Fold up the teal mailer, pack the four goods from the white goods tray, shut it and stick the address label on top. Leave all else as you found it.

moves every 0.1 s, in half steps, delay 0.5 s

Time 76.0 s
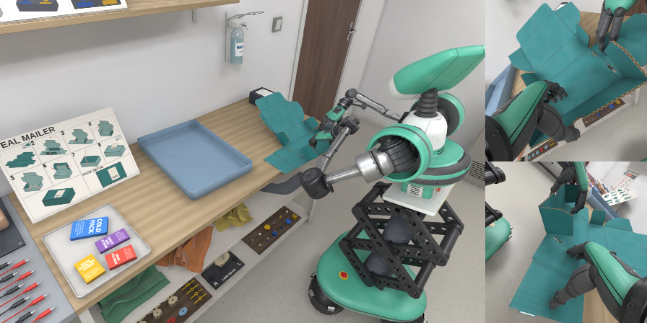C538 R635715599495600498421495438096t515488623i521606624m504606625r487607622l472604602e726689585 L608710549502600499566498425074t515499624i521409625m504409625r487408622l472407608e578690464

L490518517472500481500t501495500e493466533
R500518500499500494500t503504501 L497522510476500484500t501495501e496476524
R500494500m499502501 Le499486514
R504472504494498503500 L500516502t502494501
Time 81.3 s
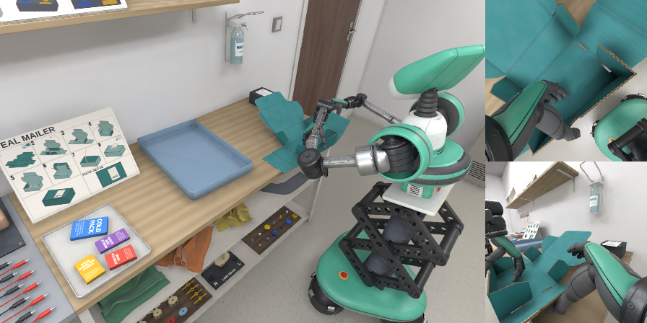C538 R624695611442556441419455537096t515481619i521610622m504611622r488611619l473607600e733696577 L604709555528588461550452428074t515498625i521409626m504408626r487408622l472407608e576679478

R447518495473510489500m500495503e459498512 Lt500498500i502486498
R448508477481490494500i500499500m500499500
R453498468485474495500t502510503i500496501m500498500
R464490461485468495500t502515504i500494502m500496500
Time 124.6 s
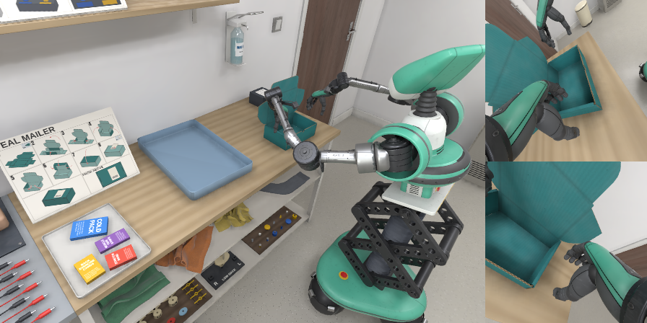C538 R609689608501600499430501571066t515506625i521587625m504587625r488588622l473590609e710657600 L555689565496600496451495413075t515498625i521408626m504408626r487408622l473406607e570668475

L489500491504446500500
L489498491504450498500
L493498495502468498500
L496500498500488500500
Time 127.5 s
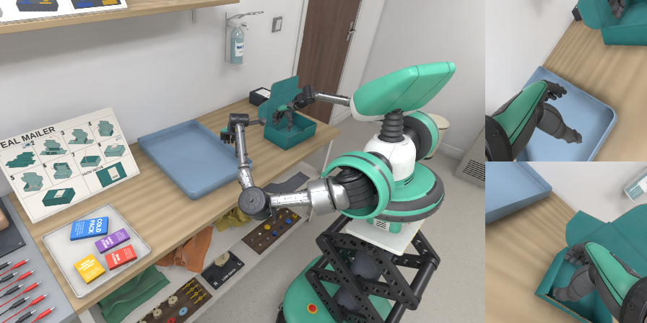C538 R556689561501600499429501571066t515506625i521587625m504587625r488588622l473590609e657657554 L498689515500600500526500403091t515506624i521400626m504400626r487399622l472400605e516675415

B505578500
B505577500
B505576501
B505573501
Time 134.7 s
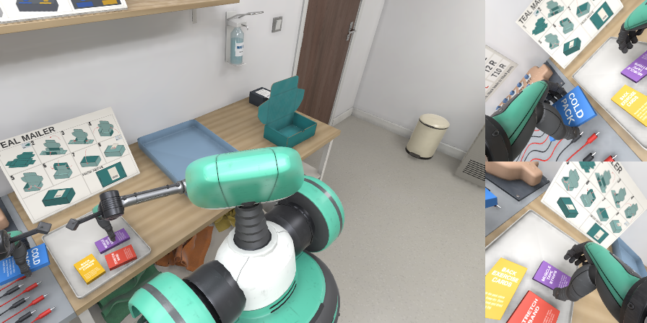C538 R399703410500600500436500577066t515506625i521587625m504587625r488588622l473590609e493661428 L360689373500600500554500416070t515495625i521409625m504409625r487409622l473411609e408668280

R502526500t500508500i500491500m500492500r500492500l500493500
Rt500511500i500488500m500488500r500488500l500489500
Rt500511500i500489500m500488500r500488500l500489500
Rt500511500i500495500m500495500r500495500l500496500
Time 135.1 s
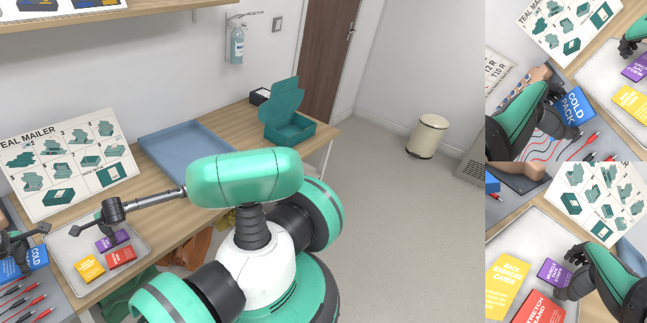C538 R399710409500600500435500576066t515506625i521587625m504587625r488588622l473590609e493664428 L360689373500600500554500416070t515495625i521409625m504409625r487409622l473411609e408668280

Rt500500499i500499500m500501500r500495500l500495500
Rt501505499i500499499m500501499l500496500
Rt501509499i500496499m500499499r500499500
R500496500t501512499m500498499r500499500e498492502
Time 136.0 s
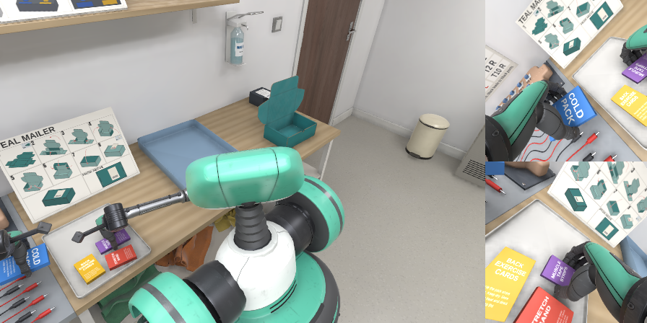C538 R399714409500600500434500575048t515512624i521574625m504576625r487574622l473574609e494667427 L360689373500600500554500416070t515495625i521409625m504409625r487409622l473411609e408668280

R582440574 L507500505
R591452584e588486574 L533498529500496500500
R595462585498498498500e597488567 L564498556500492500500
R597476589498496498500e608494560 L581496572500492500500
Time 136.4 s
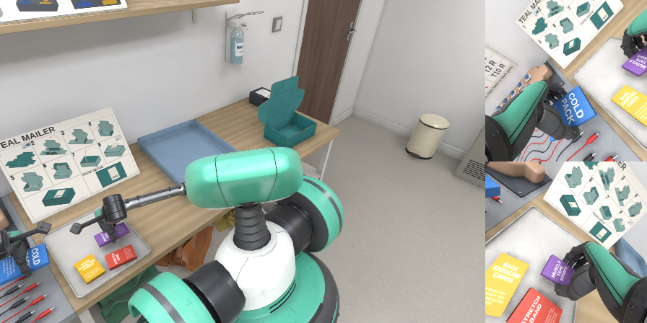C538 R401704411500600500434500575046t516514624i521574626m504575625r487574622l473571609e495662430 L360689373500600500554500416070t515495625i521409625m504409625r487409622l473411609e407668280

R600488595500496498500e618498551 L586496574500492500500
R602498597500496498500e623500540 L585498572500492500500
R600498595500494498500e626498530 L583498572500490500500
R600498595500494498500t499512498i500494499r500499500e626492518 L583496572500490500500
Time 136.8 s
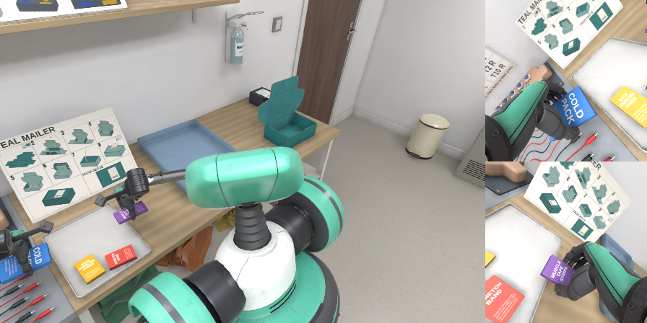C538 R416692425499600501434499575045t516514624i521574625m504574625r487574622l473570609e509659444 L362689375500600500555500417070t515495625i521409625m504409625r487409622l473411609e407669281

R600500595500494500500e625488506 L583498572500492500500
R600498595500494500500e622484496 L583496572500492500500
R595500587e609484489 L583498570500492500500
R562498556 L581498572500492500500
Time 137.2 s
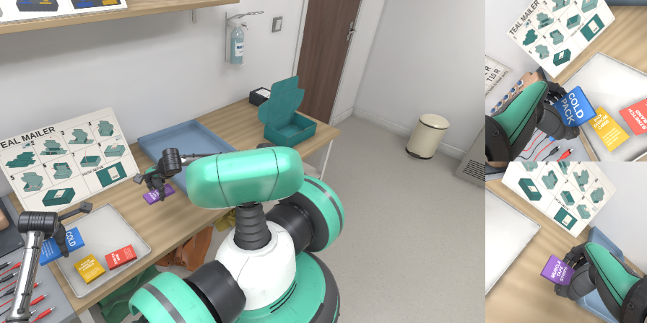C538 R437689444500600500432500574045t516514624i521574625m504574625r487574622l473570609e533658455 L379689390500600500560500420070t515495625i521409625m504409625r487409622l473411609e406673292

L581498572500492500500
R500500502 L581498570500490500500
L577498565500492500500
L550498543
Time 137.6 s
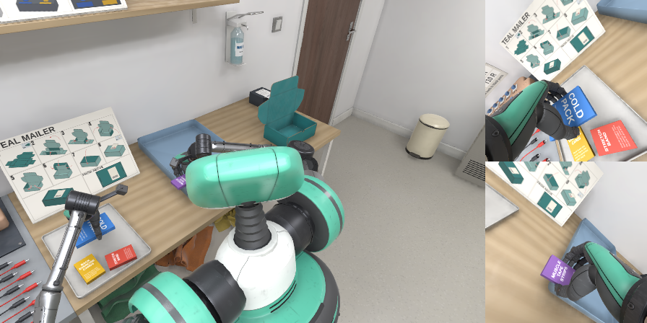C538 R457689463500600500429500570045t515514624i521574625m504574625r487574622l473570609e559656457 L396689405500600500565500424070t515495625i521409625m504409625r487409622l473411609e406677309

L522498516500498502500
hold
R500498496500498500500 L498498496502500500500
hold
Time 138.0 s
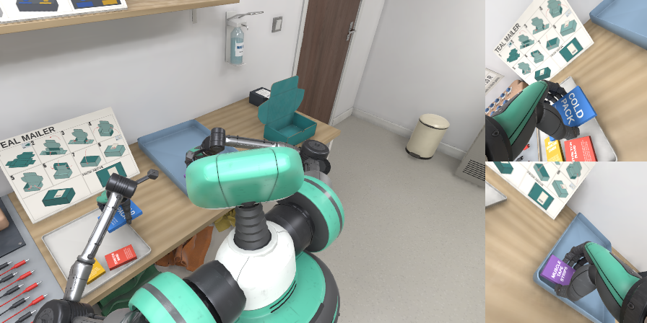C538 R465689470500600500429500570045t515514624i521574625m504574625r487574622l473570609e567654455 L413689419500600500570500429070t515495625i521409625m504409625r487409622l473411609e411679328

hold
hold
B500498500
B500493500
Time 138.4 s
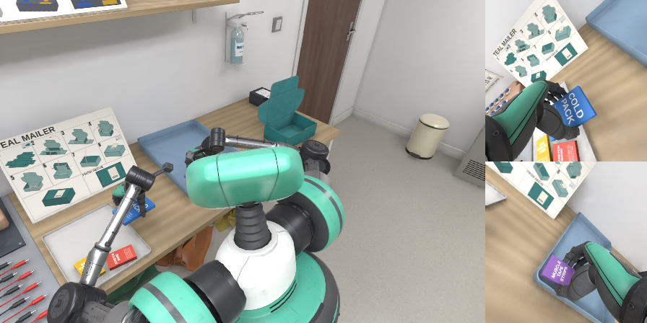C538 R465689470500600500429500570045t515514624i521574625m504574625r487574622l473570609e567654455 L420688425499600500572500430070t515495625i521409625m504409625r487409622l473411609e414678335

B500488499
B501482499
B501478499
B501473499
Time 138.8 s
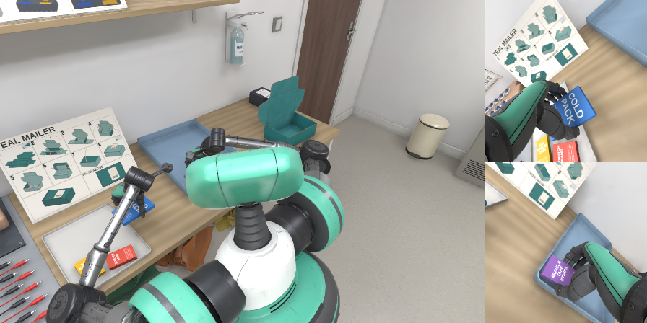C538 R465689470500600500428500569045t515514624i521574625m504574625r487574622l473570609e568654455 L420688425500600500572500430070t515495625i521409625m504409625r487409622l473411609e414678334

B500468498
L502498500 B501463498
B501459498
B501455497
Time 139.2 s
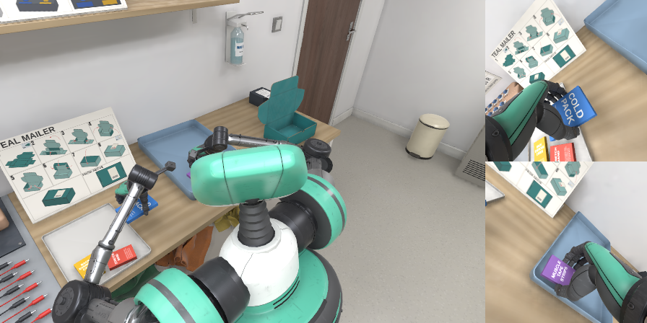C538 R468689473500600500428500570045t515514624i521574625m504574625r487574622l473570609e571654458 L423688428500600500572500430070t515495625i521409625m504409625r487409622l473411609e416679338

R500500502 Lt499491500r501502500 B501451497
B501448497
B501444497
B501441497
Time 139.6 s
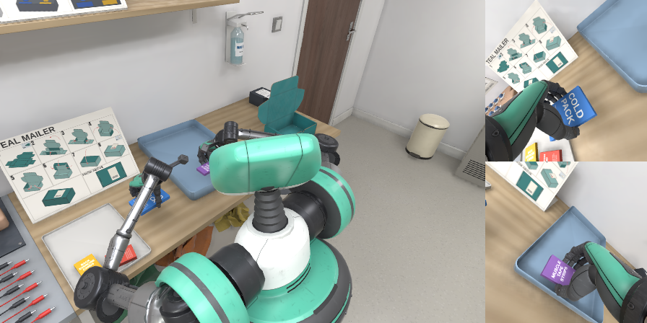C538 R477689483500600500428500570045t515514624i521574625m504574625r487574622l473570609e580654468 L432688438500600500571500430070t515495625i521409625m504409625r487409622l473411609e425679348

B502438497
B502436497
B502433496
B501432496
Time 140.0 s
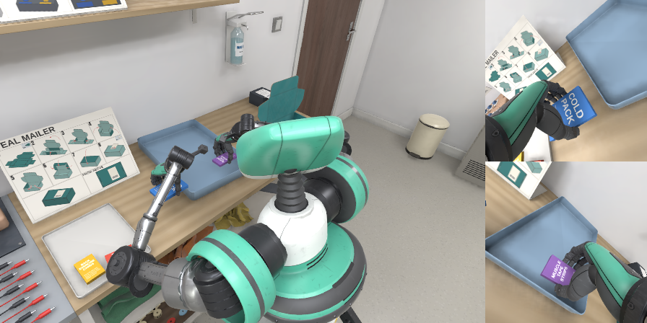C538 R492689498500600500429500570045t515514624i521574625m504574625r487574622l473570609e595654482 L446689453500600500571500429070t515495625i521409625m504409625r488409622l473411609e439679363

B501430496
B501429496
Rt499512499i499494499m500496498r501498499 B502428496
B502428496
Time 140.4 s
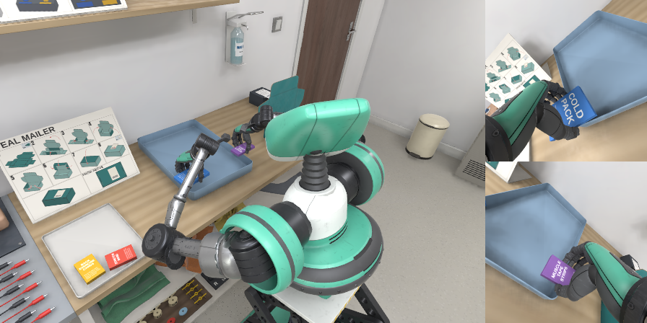C538 R511689517500600500430500571045t515514624i521574625m504574625r487574622l473570609e613654500 L465689473500600500570500429070t515495625i521409625m504409625r488409622l473411609e457679382

B502428497
B501428496
Ri500494499r500499500 B501429496
B502430496
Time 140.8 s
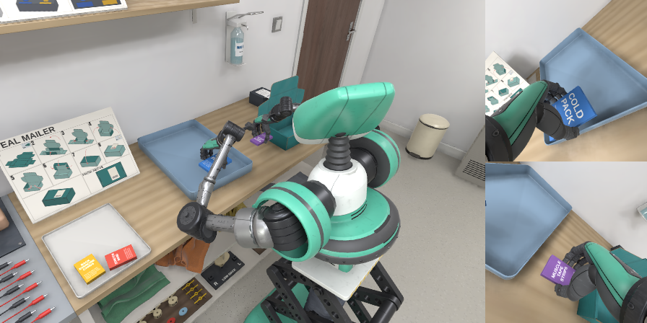C538 R533689538500600500431500572045t515514624i521574625m504574625r487574622l473570609e635654520 L486688494500600500569500428070t515495625i521409625m504409625r488409622l473411609e477679404

B502432497
B502434496
B501436496
Lt501491500r500502500 B501438497
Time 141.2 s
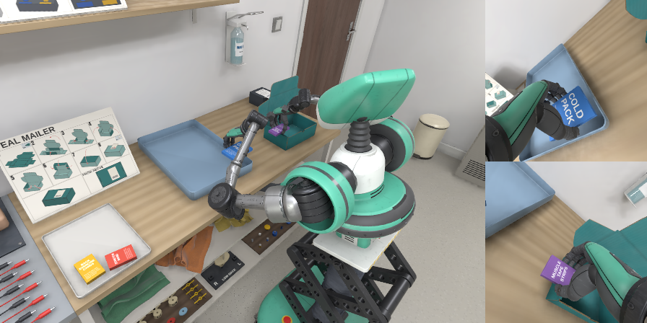C538 R555689560500600500431500573045t514514624i520574625m504574624r488574621l473570609e658654540 L509689517500600500568500427070t515495625i521409625m504409625r488409622l473411609e498679426

B501441497
B502444497
B501448497
B501452498
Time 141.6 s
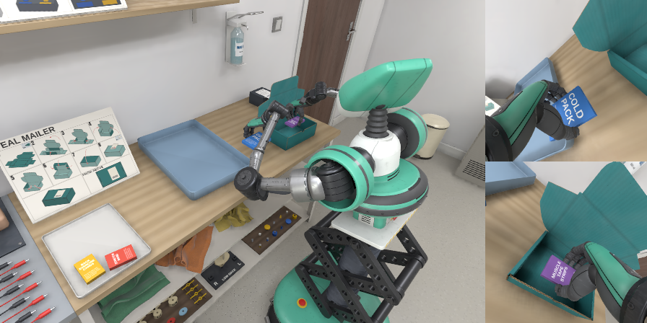C538 R577689581500600500432500573045t514514624i520574625m504574624r488574621l473570609e679654560 L530689538500600500568500426070t515495625i521409625m504409625r488409622l473411609e519679447

B501456497
B501459498
B501464498
B501469498
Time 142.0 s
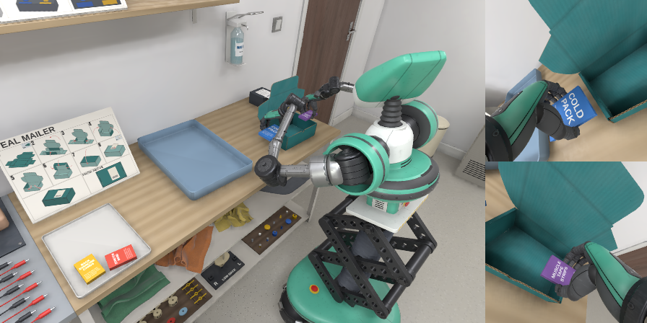C538 R597689598500600500433500574045t514514624i520574625m504574624r488574621l473570609e698654576 L549688556500600500567500426070t516495625i521409625m504409625r488409622l473411609e537678466

B501473498
B500478499
B500483500
B500489499
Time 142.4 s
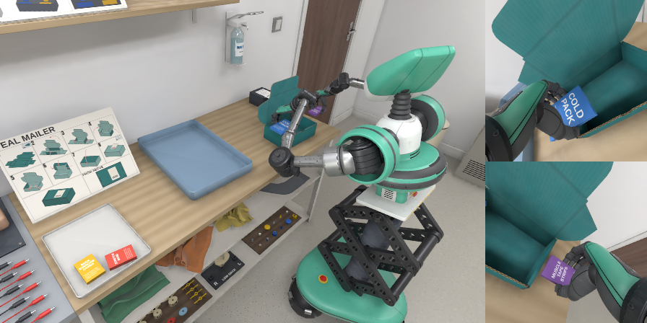C538 R612689611500600500433500575045t514514624i520574625m504574624r488574621l473570609e713654589 L564688569500600500566500425070t516495625i521409625m504409625r488409622l473411609e550678479

B500493499
hold
hold
hold
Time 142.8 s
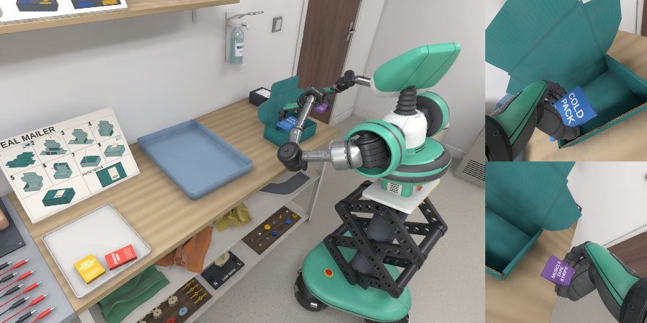C538 R621689619500600500434500575045t514514624i520574625m504574624r488574621l473570609e722654596 L572689578500600500566500425070t516495625i521409625m504409625r488409622l473411609e559678488

L499508526
L497522553
L499538552t499489500i500507501m501504500l500501500
L499548534500500500500
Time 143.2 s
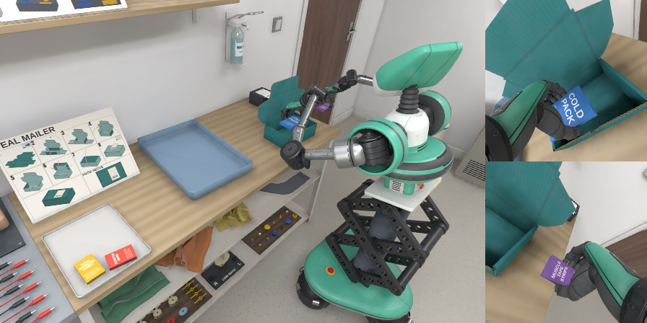C538 R624689622500600500434500575045t514514624i520574625m504574624r488574621l473570609e725654598 L575689580500600500566500425070t516495625i521409625m504409625r488409622l473411609e562679490

L499560514
L500566504
L502568498
L502558498
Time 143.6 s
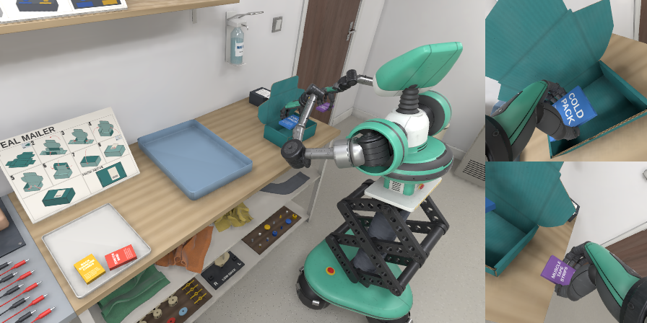C538 R623689621500600500434500575045t514514624i520574625m504574624r488574621l473570609e725654598 L575691585500600500566500425070t516495625i521409625m504409625r488410622l473411609e563678493

Rt501512499r500499500 L500544500
L500532500t500492500i500505500m500503500
L500516498t500497500i500502500m500501500r500501500
Lt500501500i500499500m500499500r500499500
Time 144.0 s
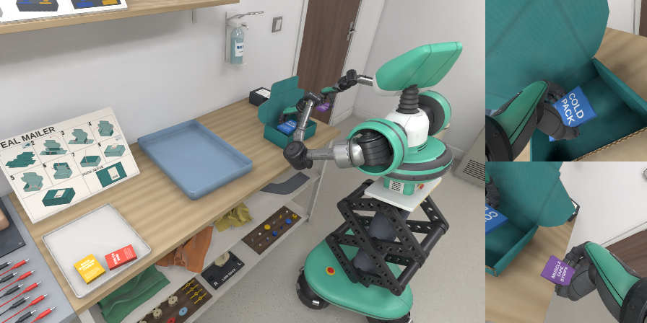C538 R623689621500600500434500575045t514514624i520574625m504574624r488574621l473570609e725654598 L574703589500600500566500425070t515495625i521410626m505409625r488410622l473412609e566682493

Lt500501500i500498500m500498500r500498500l500499500
Lt500501500i500498500m500498500r500497500l500498500
Lt500502500i500498500m500497500r500497500l500497500
Lt500507500i500494500m500494500r500494500l500494498
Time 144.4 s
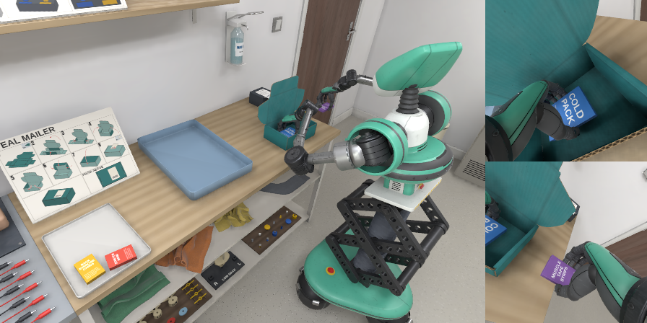C538 R623689621500600500434500575045t515514624i520574625m504574624r488574621l473570609e725654598 L575713590500600500566500425070t515495625i521410626m505409625r488410622l473412609e567686491

Ll500491496
Li500498500l499493497
hold
L500492500i500500499
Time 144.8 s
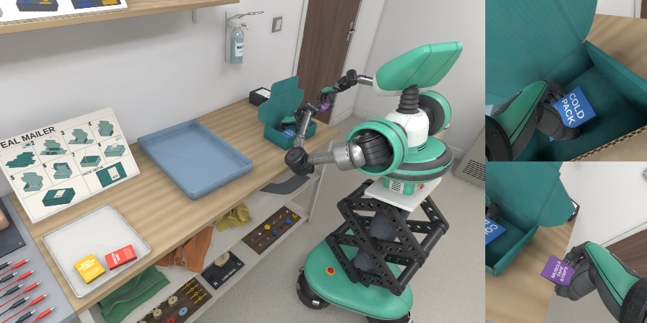C538 R623689621500600500434500575045t515514624i520574625m504574624r488574621l473570609e725654598 L575714589500600500566500425074t515497625i521408626m505408625r488408622l473411609e567686490

L500458500e491480511
L500420500e486464519
L496400496500502500500
L488406485500504500500t500498500i500504500m499503500r500502500l500503501
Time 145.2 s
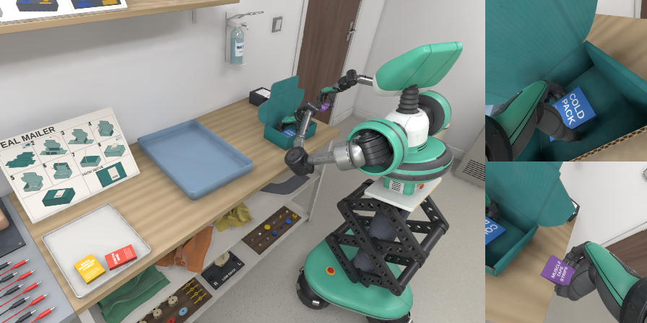C538 R623689621500600500434500575045t515514624i520574625m504574624r488574621l473570609e725654598 L575713589500600500566500425086t515504624i521402626m505402625r488402622l473405607e567686490

L468430461500510500500t500495500i500506500m499505500r500504500
L447456435500518500500m500505500r500504500
L429478412500524498500t500496500m500504500r500504500
R493498495 L420488399500528498500t500497500i500503500m500502500r500503500
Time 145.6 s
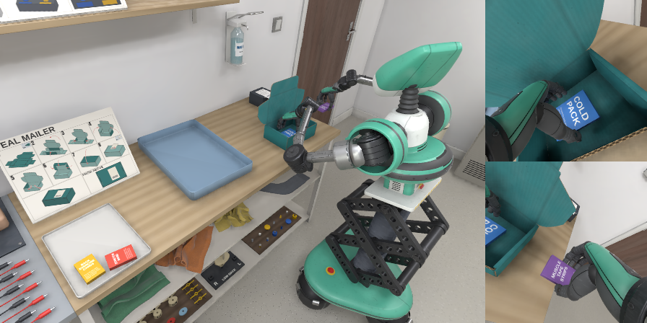C538 R623689621500600500434500575045t515514624i520574625m504574624r488574621l473570609e725654598 L574705589500600500566500425087t515504624i521402625m505402625r488402622l473404606e566683492

R461500472 L415492396498530500500t500499500i500501500r500501500e461490373
R422502447 L417492396498530500500m500501500r500501500e470482374
R401502431 L420494399500530498500e480478379
R399504430 L424498403500534498500
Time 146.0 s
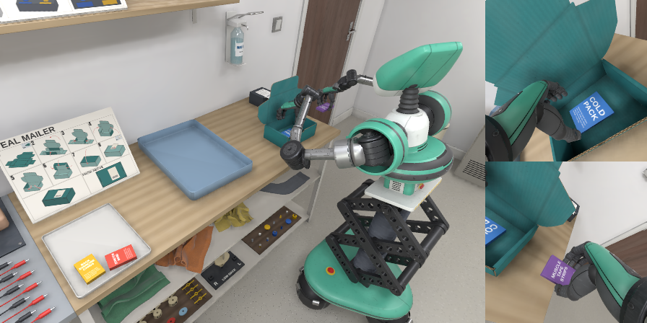C538 R624689622500600500434500575045t515514624i520574625m504574624r488574621l473570609e725654598 L569691582500600500560500420078t515500625i521408625m504406625r488405622l473410609e560678488

R401502431 L433494412500540500500
R403502431e391504495 L444496421500546500500
R401502431e390500487 L453500430500554498500
R401502433e391498478 L460502438500560498500
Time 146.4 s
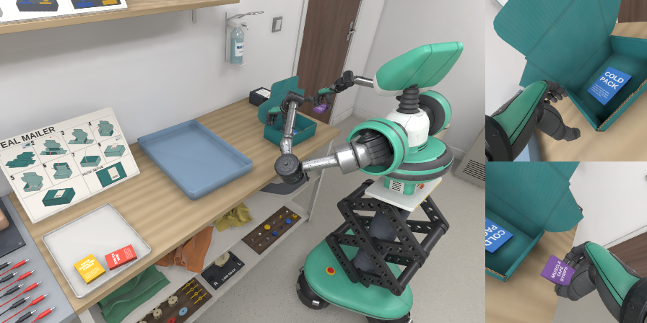C538 R616689616500600500434500575045t515514624i520574625m504574624r488574621l473570609e717656600 L552688561499600500543500410074t515498625i521409625m504408625r488408622l474410609e552677463

R401504431e392500468 L464502441500564498500
R407502437e402498463 L468502443500566500500
R442502457e439498474 L470502443500566500500
L470502445500566500500
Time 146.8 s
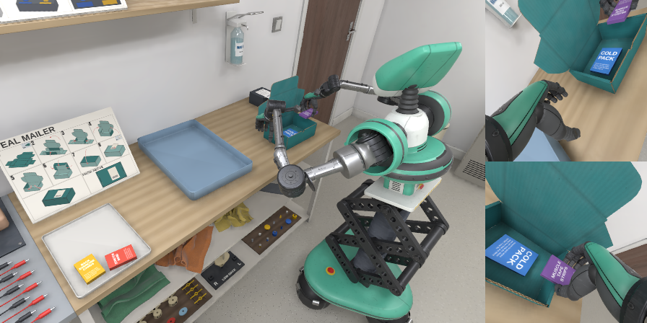C538 R595690602500600500434500575045t515514624i520574625m504574624r488574621l473570609e694659601 L538688543500600500516500401074t515498625i521409625m504409625r488408622l474410609e551672441

L470500445500566500500
L473500448498562500500
L481502468498540500500
R500498500 L493502489498516500500
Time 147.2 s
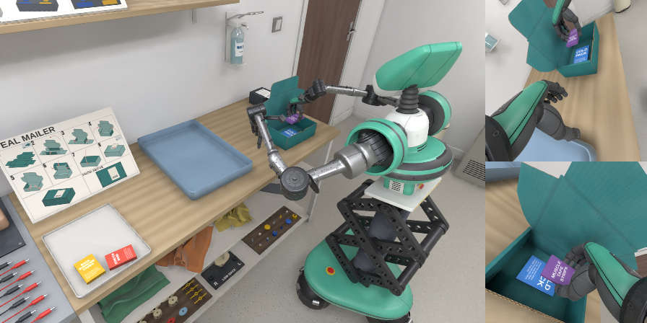C538 R575690588501600500434500575045t515514624i520574625m504574624r488574621l473570609e672658595 L530688530500600500472500404074t515498625i521409625m504409625r488408622l474410609e552669436

R500498500
L502498500
hold
hold
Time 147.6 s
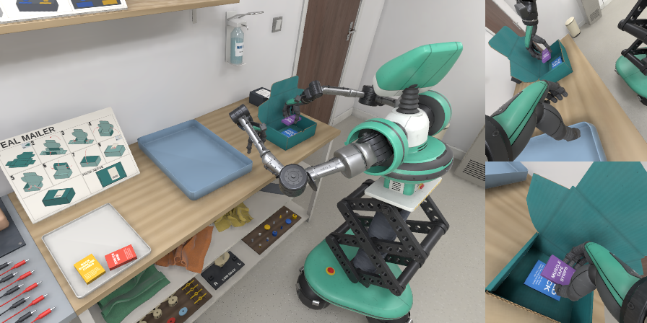C538 R572691586500600500434500575045t515514624i520574625m504574624r488574621l473570609e669658594 L524689519500600501432501426074t515498625i521409625m504409625r488408622l474410609e550668440

R500524500
R500550500
R500566500t499512499i501494499r499499500
R500562500
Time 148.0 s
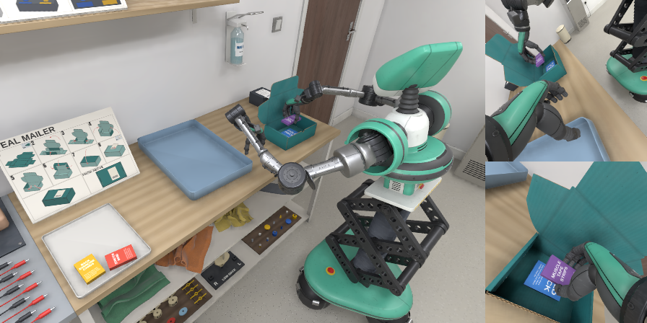C538 R572691586500600500434500575045t515514624i520574625m504574624r488574621l473570609e669658594 L523689517500600500427500431074t515498625i521409625m504409625r488408622l474410609e550668442

R502556498
R502544500
R502534500
R500524500t500509499i500496499m501497499e502504500
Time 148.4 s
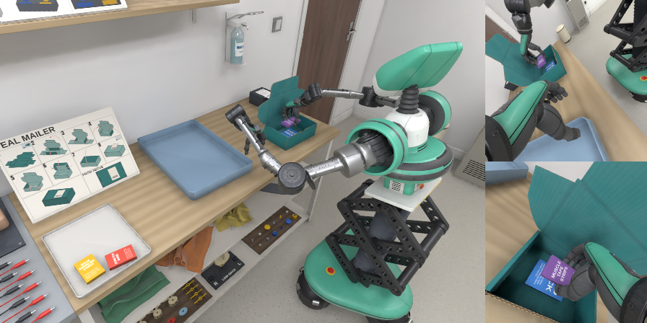C538 R572696586500600500434500575045t515514624i520574625m504574624r488574621l473570609e670660594 L522689517500600500427500431074t515498625i521409625m504409625r488408622l474410609e550668442

R500514500t500503500i500499500m500499500r500499500
Rt500499500i500501500m500501500r500501500l500501500
Rt500499500i500501500r500502500l500502500
Rt500498500i500502500m500502500r500503500l500503500
